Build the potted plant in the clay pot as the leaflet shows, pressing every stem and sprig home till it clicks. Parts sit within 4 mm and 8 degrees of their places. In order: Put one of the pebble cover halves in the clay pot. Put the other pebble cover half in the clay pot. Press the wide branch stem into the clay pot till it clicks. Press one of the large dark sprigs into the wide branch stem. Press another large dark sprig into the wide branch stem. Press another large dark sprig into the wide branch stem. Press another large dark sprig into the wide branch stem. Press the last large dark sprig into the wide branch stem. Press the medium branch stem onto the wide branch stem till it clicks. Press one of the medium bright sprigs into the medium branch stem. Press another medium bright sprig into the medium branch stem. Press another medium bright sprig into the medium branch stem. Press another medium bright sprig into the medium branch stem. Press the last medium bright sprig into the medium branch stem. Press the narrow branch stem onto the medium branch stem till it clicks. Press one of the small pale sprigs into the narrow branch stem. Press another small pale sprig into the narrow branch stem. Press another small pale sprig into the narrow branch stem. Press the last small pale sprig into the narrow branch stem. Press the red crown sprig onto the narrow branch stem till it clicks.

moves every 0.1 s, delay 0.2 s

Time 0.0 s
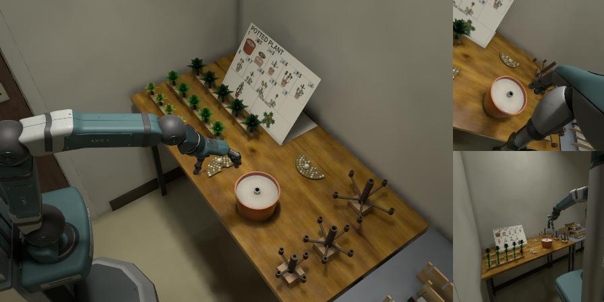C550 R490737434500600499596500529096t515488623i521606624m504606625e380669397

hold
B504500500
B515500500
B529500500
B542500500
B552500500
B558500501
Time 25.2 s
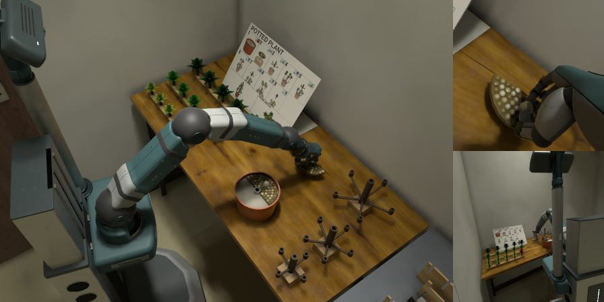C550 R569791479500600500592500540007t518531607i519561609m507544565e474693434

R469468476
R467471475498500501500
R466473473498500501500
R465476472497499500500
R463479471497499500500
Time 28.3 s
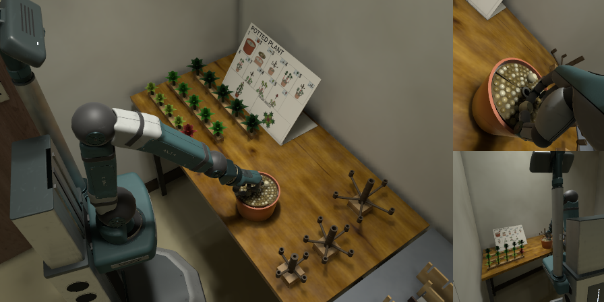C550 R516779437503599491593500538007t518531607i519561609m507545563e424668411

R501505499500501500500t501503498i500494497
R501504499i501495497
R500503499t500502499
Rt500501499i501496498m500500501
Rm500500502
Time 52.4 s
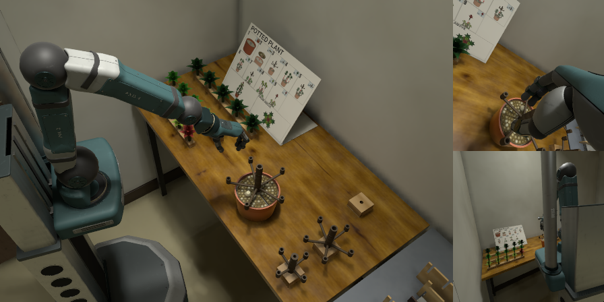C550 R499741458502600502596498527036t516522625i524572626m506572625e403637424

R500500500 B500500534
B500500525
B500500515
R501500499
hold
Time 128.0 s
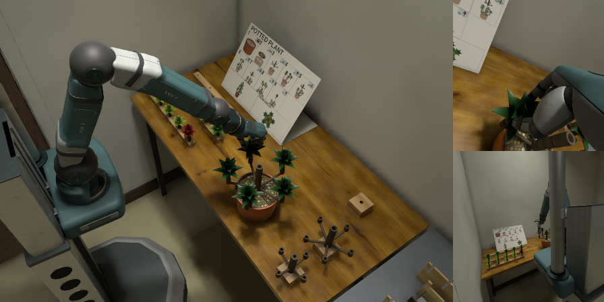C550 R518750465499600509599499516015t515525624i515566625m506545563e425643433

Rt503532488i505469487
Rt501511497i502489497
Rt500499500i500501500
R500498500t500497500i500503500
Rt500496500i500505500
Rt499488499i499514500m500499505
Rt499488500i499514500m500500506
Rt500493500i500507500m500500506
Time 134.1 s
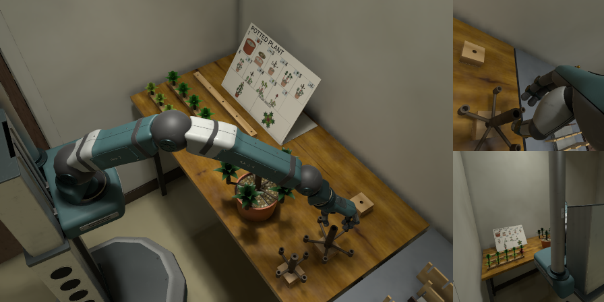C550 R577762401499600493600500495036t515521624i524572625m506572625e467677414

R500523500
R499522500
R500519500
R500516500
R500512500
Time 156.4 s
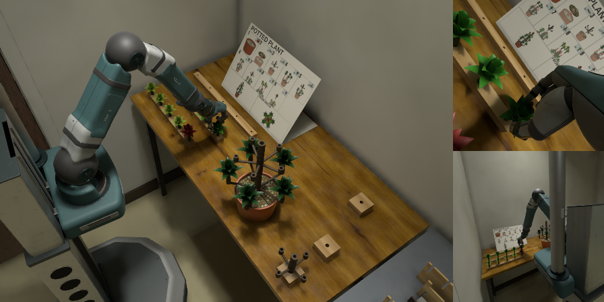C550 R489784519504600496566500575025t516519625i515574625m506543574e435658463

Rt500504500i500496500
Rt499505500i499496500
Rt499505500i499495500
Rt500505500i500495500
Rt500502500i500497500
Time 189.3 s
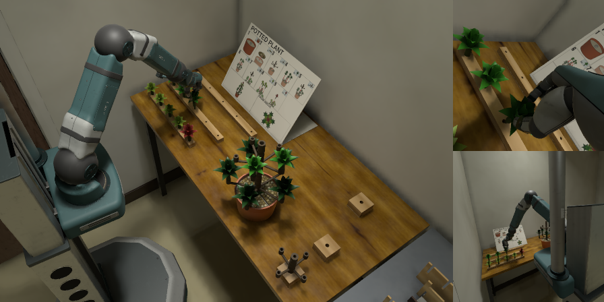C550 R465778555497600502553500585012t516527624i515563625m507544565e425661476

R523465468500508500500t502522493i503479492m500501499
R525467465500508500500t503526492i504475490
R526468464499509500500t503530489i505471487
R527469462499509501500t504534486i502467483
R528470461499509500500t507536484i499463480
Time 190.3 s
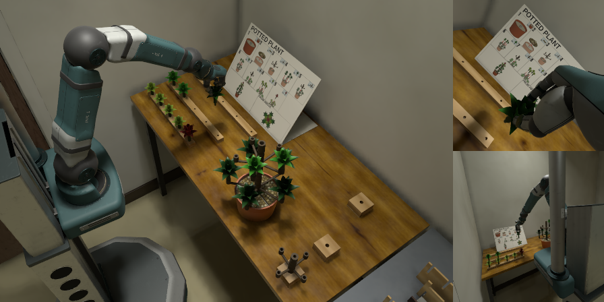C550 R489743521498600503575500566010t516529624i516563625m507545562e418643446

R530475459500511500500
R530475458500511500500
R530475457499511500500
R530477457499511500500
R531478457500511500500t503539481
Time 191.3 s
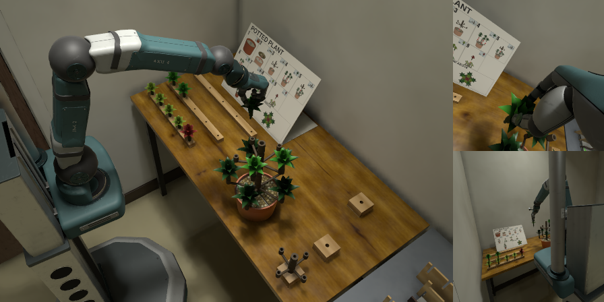C550 R520717479498600505595500531010t519529623i515563625m507545562e415640432

R526494462500509499500t501539481
R523498466500507499500
R518502473499505500500
R513505479500504500500t502536483i508463480
R508505486t502532486i507466483
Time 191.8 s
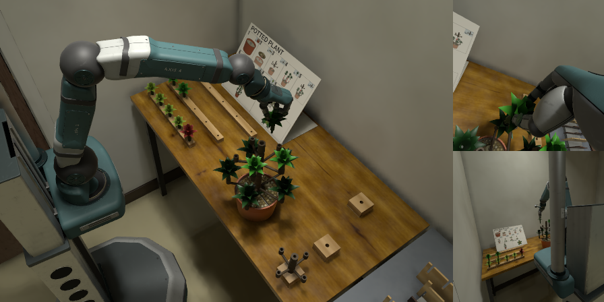C550 R534712459499600505599500514010t518529623i515563625m507545562e422642430

R504502493500501499500t500526491i505472488m500500499
Rt499519494i504479492
Rt499518495i503481493
hold
R500502500
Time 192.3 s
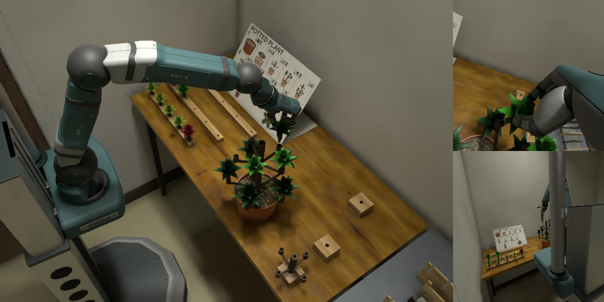C550 R538714453500600505599500510011t516528624i516563625m507545562e425643429

R500504500501501499500
R500506500501501498500
R500506500501501498500
R500506500501501499500t502520494m500500501
R500506500
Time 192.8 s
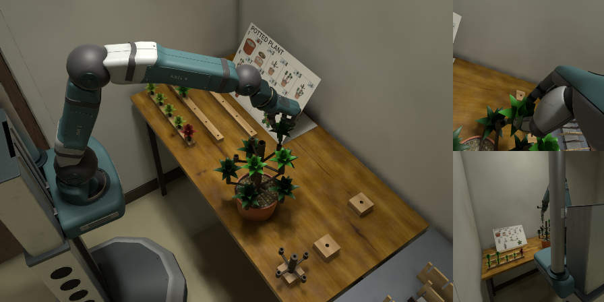C550 R538715453501600506600498509012t515527624i515563625m507545561e424642429

R500507500
R500507500
R500505500
R500505500t503524492i504478492
Rt504529490i505474489
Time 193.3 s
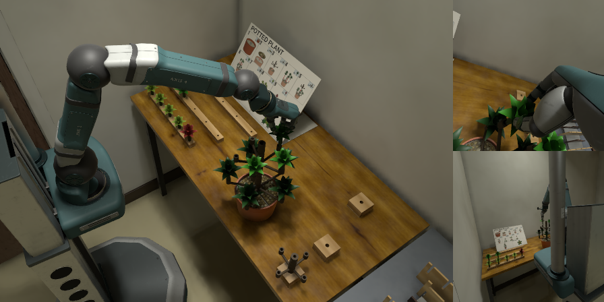C550 R538718453502600507600497508012t515527624i515563625m507545562e425643429

Rt505533487i506470486
Rt505536484i507467483
R501502500t506542480i508462479
R501497500t506541480
R500492500
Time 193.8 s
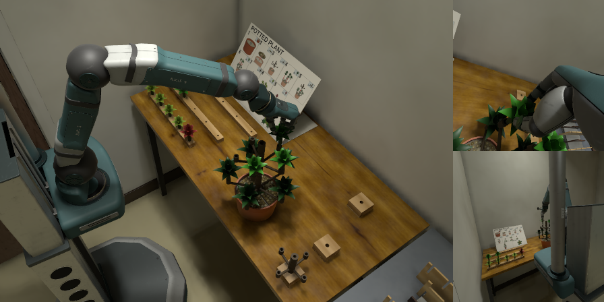C550 R538718453502600506600497508011t515528624i515562625m507545562e425643429

R500489500t505538482i507464481
R500492500t504531487i506470486m500500499
R500497500t503524491i504476490m500501498
Rt502518494i503481493m500501499
hold
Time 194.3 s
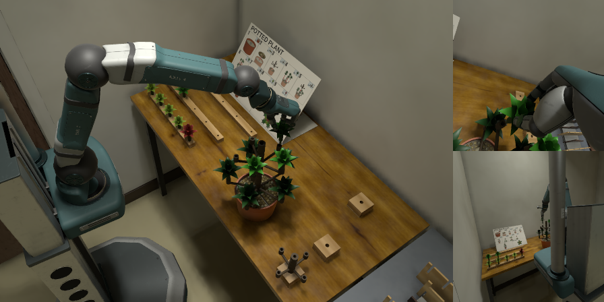C550 R538715453502600506600497508010t515529624i515563625m507545562e424642429

Rm500499501
R501501501
R501503501
R500504501499499501500
R500504502
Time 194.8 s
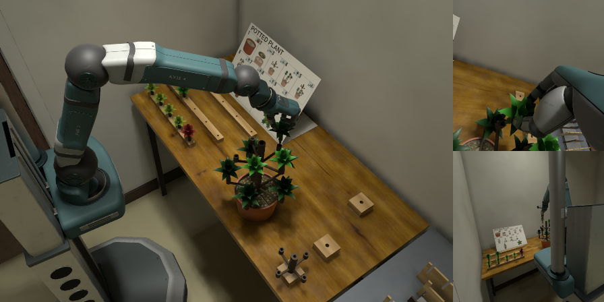C550 R538715453502600506600497509012t515527624i515563625m507545561e424642429

R500504502
R500505501
R500506500
R500507500
R500505500
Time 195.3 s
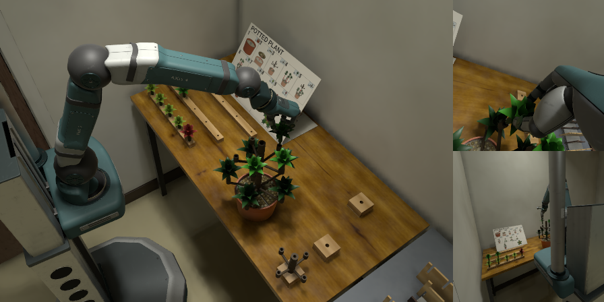C550 R538717454501600506600498510012t515527624i515563625m507545562e425643429

hold
R500501500
hold
hold
R500503499498498500500
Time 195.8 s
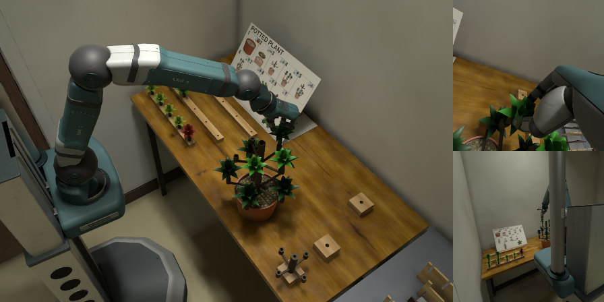C550 R538719453501600506600498510012t515527624i515563625m507545562e426643430

R500506499497496500500
R501508499497497500500
R500507499
R500507499
R500509500500500500500t502524492i504478491m499500501
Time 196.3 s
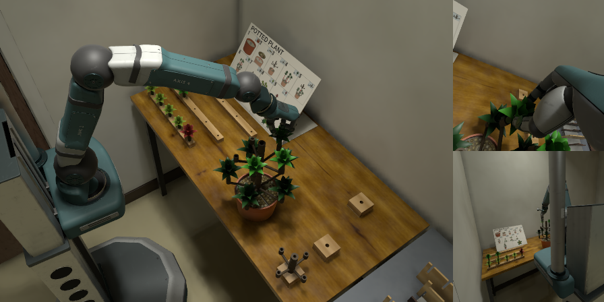C550 R538722453501600503599499514012t516527624i515563625m507545562e427643430

R500512500t503528490i505474489
R501514499t503532487i506470486
Rt504536485i507467483
Rt504539482i508463480
Rt504541480i508462478
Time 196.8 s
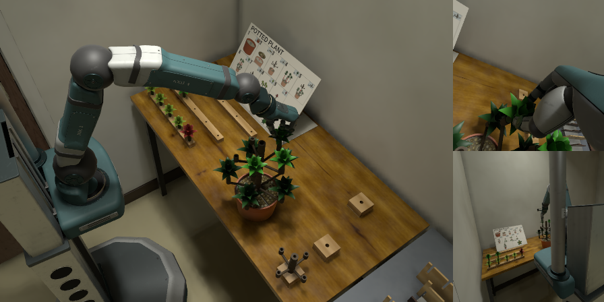C550 R538722453501600503599498514011t516528624i515562625m506545562e427643430

hold
R501513499
R501507499
R501502499
R501498499
R501496499
hold
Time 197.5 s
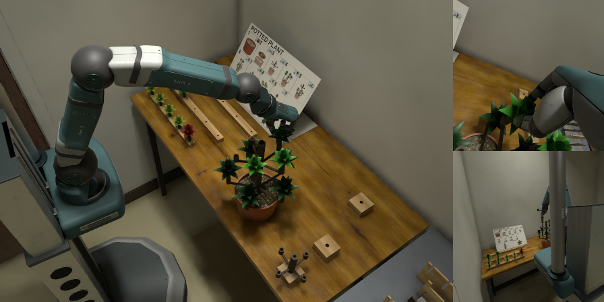C550 R538722453501600503599499513010t516528624i515562625m506545562e427643430

hold
Rt503532488i506470486
Rt501511497i502489497
Rt500499500i500501500
Rt500497500i500503500
R500497500t500496500i500505500
Rt500490500i500513500m500499505
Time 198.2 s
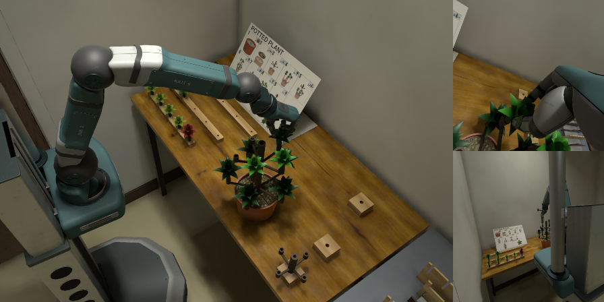C550 R538722453501600503599499514014t516525624i515564625m506545562e427643430

Rt500491500i500513500m500499506
Rt500494500i500507500m500500506
Rt499500500i500501500m500500506
Rt500502500m500500505
Rm500499504
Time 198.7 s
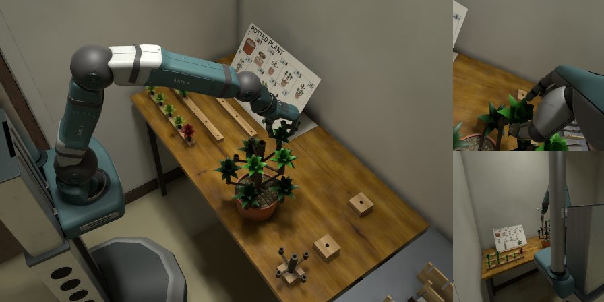C550 R538721453501600503599499514030t515515624i515577625m506544569e426643430

Rt500501500
Rm500500501
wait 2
R500487500t500496500i500504500
R499474501
R496472505500499500500t500496500
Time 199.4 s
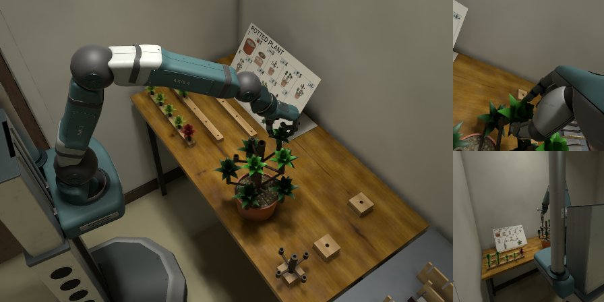C550 R538720453501600503599499514028t515517624i515577625m506544574e426643430

R492477511500497500500
R487486520500495500500
R480496529500493500500
R475504537500491500500
R471510542500490500500
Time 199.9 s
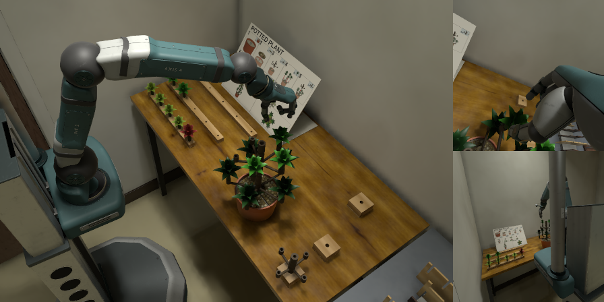C550 R534709459501600502598498519034t515513624i515580625m506544574e421641430

R470514543500490500500
R470516544500489501500
R470518544500489501500
R470520544500489500500
R469520544500489500500
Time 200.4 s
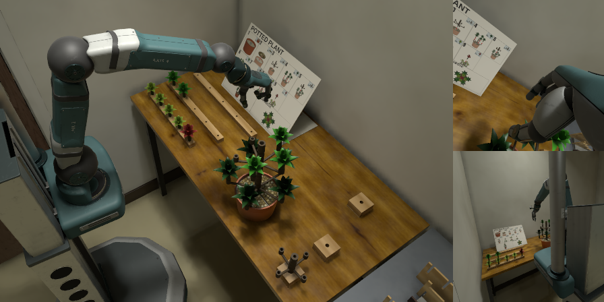C550 R519716481501600502593499537034t515513624i515580625m506544574e415640432

R470520544500489500500
R470522544500489500500
R470523544500489501500
R470523543500489501500
R470522543500489500500
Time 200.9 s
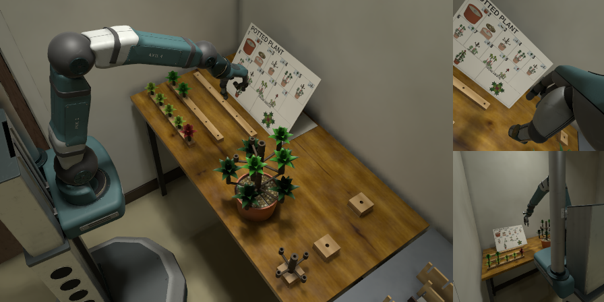C550 R503727503501600501583499556034t515513624i515580625m506544574e413640436

R470523543500488500500
R470524542500489500500
R470525542500489500500
R470525542500489500500
R470525542500490500500
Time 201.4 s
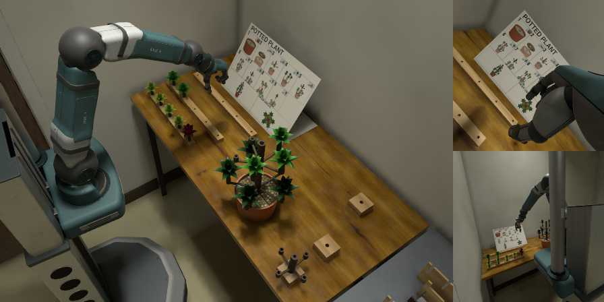C550 R487740524500600500569500572034t515513624i515580625m506544574e416642445

R470525541501490500500
R471526540500491500500
R471526541500491500500
R471526541500491500500
R471527540501491500500
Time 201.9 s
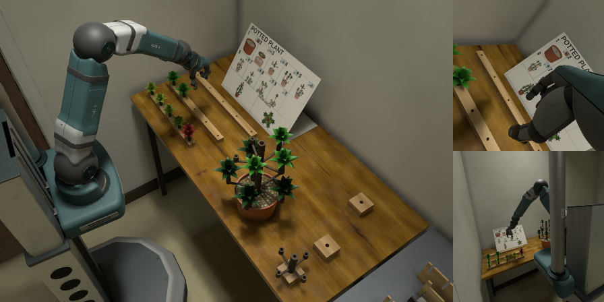C550 R472753546501600499554501584034t515513624i515580625m506544574e419648459

R472527538501492500500
R474526536501493500500
R477523531501494500500
R481520526500495500500
R485516520500496500500
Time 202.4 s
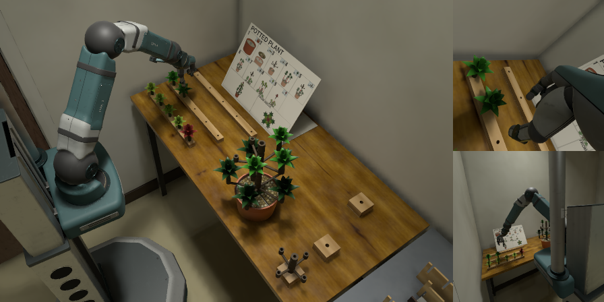C550 R458768566501600499541501591034t515513624i515580625m506544574e420658475

R489512515501497500500
R494506508
R497502503
hold
hold
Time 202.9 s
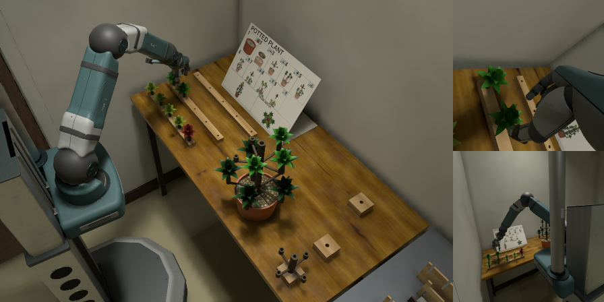C550 R452774574501600499536500593034t515513624i515580625m506544574e419665483

R500507500
R500515499
R500518499
R500518500
R500515500
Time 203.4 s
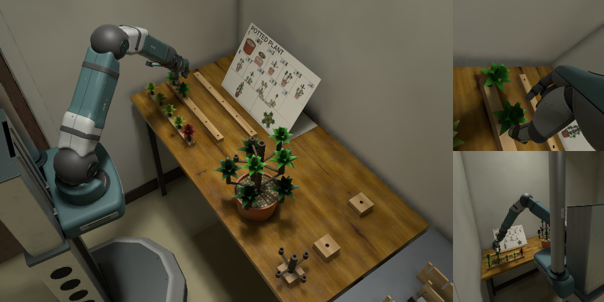C550 R452778574501600499536500593034t515513624i515580625m506544574e420667484

R500512500
hold
R500502499
hold
Rt500506500i500495500
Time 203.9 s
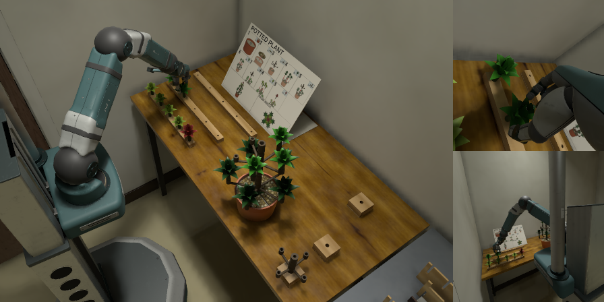C550 R452784574501600500536500593034t515513624i515580625m506544574e421671487

hold
Ri500495500
Rt500504500i500496500
Rt500504500i500496500
Ri500496500
Rt500504500i500496500
